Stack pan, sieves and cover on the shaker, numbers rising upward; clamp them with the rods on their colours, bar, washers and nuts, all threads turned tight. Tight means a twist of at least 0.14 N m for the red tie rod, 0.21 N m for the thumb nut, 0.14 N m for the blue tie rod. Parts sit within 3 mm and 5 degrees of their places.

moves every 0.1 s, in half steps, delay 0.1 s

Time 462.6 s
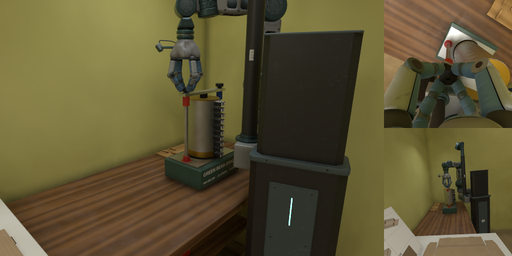C516 R492529490500600500587500549024t500479657i521500657m500522658r478500657e564463499

Rt500499500i501500500m500499500r499500500
Rt500498500i502500500m500502500r498500500
Rt500496500i504500500m500504500r496500500
Rt500493500i508500500m500508500r493500500
Rt500493500i508500500m500507499r493500500
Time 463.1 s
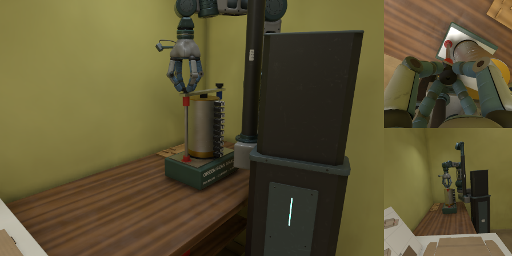C516 R492529490500600500588500548031t500475657i524500658m500525658r474500657e564463499

Ri505500500m500504499r496500500
hold
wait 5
R502502501
hold
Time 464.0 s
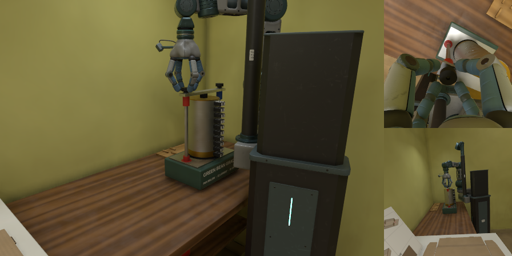C516 R492529490500600500588500548043t500469657i531500658m500530657r469500657e564463499

hold
R501498498
R501496498t500494500i506500500m500507500r494500500
R500480500t500482500i518500500m500518500r482500500
R502458501t500478500i523500500m500523500r477500500
